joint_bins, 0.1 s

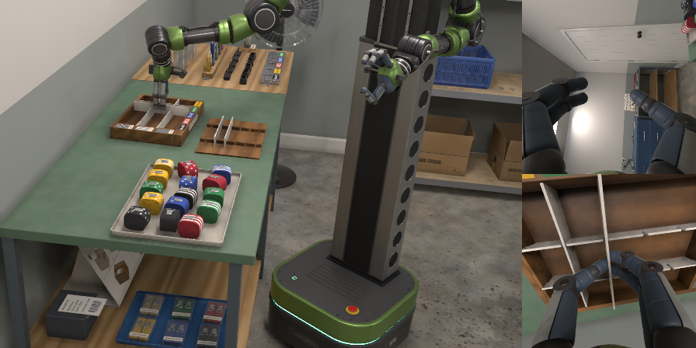R joints 34 23 59 -30 -96 -67, 469 -535 54, 10 7 -99, 83 54 12, 0, tips 0 -7 144, 12 7 146, -12 7 146. L joints 3 -41 136 2 -35 -10, 441 220 349, 99 -6 16, 17 11 -98, 55, tips 0 37 135, 12 -35 135, -12 -36 136. Torso joints 817. Base. Camera 1850 1063 845, -69 -57 -44, -66 75 7

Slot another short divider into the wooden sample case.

128 129 124 128 131 130 0 128 128 128 128 128 128 128 128 128 128 128 128 128 128 128 112 128 128 128 128 128 128 128 128 128 128 128 128 128
